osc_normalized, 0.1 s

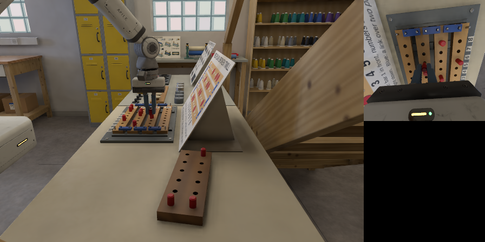R 504 350 68, 1 1 -100, -100 0 -1, 13. Camera 636 -512 348, -2 94 -35, 100 2 -1

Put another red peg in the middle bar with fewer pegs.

[-0.009, 0.001, -0.012, 0.000, 0.000, 0.000, 1.00]
